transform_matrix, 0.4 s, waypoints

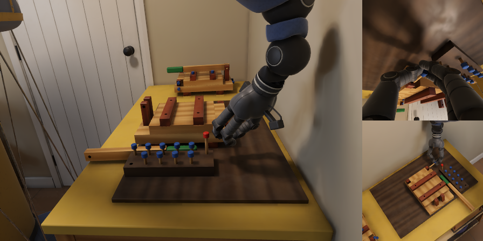R 809 -431 86, -25 47 -85, -95 -31 10, 0, tips 0 -10 175, 15 0 174, -15 18 178. Base. Camera 605 -980 394, 12 91 -40, 98 -17 -8
matrix: 0.212 -0.946 -0.246 0.809 -0.827 -0.308 0.470 -0.431 -0.520 0.104 -0.848 0.086; gripper: 0.000; thumb: 0.000 -0.010 0.175; index: 0.015 0.000 0.174; middle: -0.015 0.018 0.178
base: 0.000 0.000 0.000

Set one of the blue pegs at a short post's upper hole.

matrix: 0.166 -0.960 -0.227 0.810 -0.842 -0.258 0.474 -0.429 -0.514 0.112 -0.851 0.088; thumb: 0.000 0.006 0.168; index: 0.015 -0.006 0.171; middle: -0.015 -0.007 0.167
